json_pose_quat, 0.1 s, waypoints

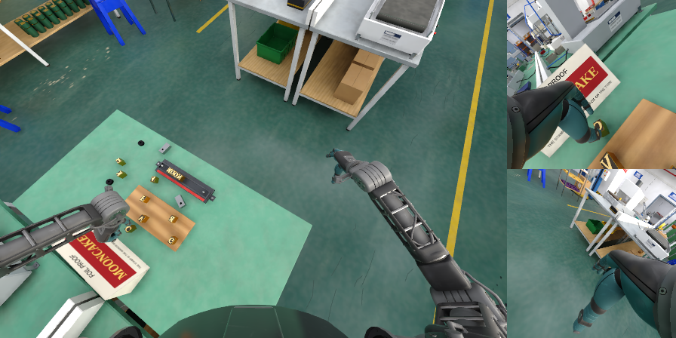R 479 -329 900, 0 0 -100, 100 0 0, 96, tips 15 -12 123, 21 106 124, 4 106 125, -13 107 122. L 238 517 860, 0 1 -100, 64 -77 0, 20, tips 15 -22 125, 15 -71 125, 7 -43 74, -10 -40 66. Camera 216 0 1565, 36 0 -93, 0 -100 0
{"right": {"position": [0.479, -0.329, 0.900], "rotation": [0.000, 0.707, 0.707, 0.000], "gripper": 0.096, "thumb": [0.015, -0.012, 0.123], "index": [0.021, 0.106, 0.124], "middle": [0.004, 0.106, 0.125], "ring": [-0.013, 0.107, 0.122]}, "left": {"position": [0.238, 0.517, 0.860], "rotation": [0.003, -0.941, -0.340, -0.002], "gripper": 0.020, "thumb": [0.015, -0.022, 0.125], "index": [0.015, -0.071, 0.125], "middle": [0.007, -0.043, 0.074], "ring": [-0.010, -0.040, 0.066]}}

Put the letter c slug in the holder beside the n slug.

{"right": {"rotation": [0.000, 0.712, 0.702, 0.000]}, "left": {"position": [0.238, 0.516, 0.855], "rotation": [-0.001, -0.940, -0.341, 0.000], "gripper": 0.019, "thumb": [0.015, -0.023, 0.124], "index": [0.015, -0.070, 0.125], "ring": [-0.010, -0.041, 0.065]}}
